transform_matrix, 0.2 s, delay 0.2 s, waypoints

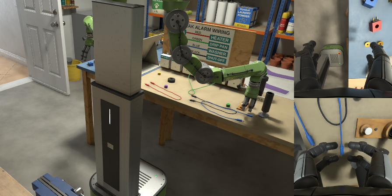R 398 -563 40, 0 0 -100, 100 6 0, 21, tips 18 -18 130, 18 19 130, -18 18 130, -18 -18 130. L 235 588 130, 0 0 -100, 100 -6 0, 126, tips 18 74 147, 18 -74 147, -18 -74 147, -18 74 147. Base. Camera -1008 -825 746, 73 51 -46, 60 -80 5
right matrix: -0.057 0.998 0.005 0.398 0.998 0.057 -0.002 -0.563 -0.002 0.005 -1.000 0.040; gripper: 0.021; thumb: 0.018 -0.018 0.130; index: 0.018 0.019 0.130; middle: -0.018 0.018 0.130; ring: -0.018 -0.018 0.130
left matrix: 0.065 0.998 0.000 0.235 0.998 -0.065 0.003 0.588 0.003 0.000 -1.000 0.130; gripper: 0.126; thumb: 0.018 0.074 0.147; index: 0.018 -0.074 0.147; middle: -0.018 -0.074 0.147; ring: -0.018 0.074 0.147
base: 0.000 0.000 0.000

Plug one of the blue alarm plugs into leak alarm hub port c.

right matrix: -0.039 0.999 0.038 0.397 0.999 0.039 0.002 -0.562 0.001 0.038 -0.999 0.038; thumb: 0.018 -0.019 0.130; index: 0.018 0.018 0.131; ring: -0.018 -0.018 0.131
left matrix: 0.076 0.997 0.000 0.235 0.997 -0.076 0.001 0.589 0.001 0.000 -1.000 0.130
